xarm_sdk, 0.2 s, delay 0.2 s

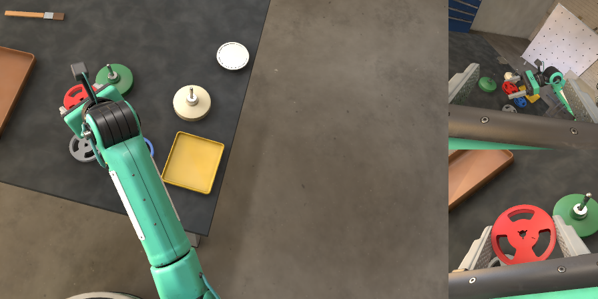R 640 211 99, 29 70 -65, 92 -39 -1, 74. L 482 491 349, 69 -72 -7, -64 -65 40, 110. Camera 402 -192 856, 33 10 -94, 42 -91 5
right.set_servo_cartesian([639.8, 210.9, 98.6, -179.5, -49.2, 66.8])
right.set_gripper_position(573)
left.set_servo_cartesian([481.6, 491.4, 348.7, 99.9, -66.0, 34.6])
left.set_gripper_position(850)

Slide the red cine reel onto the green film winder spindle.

right.set_servo_cartesian([720.9, 215.3, 101.0, -179.6, -49.1, 64.0])
right.set_gripper_position(521)
left.set_servo_cartesian([482.3, 491.5, 348.4, 100.0, -66.1, 34.5])
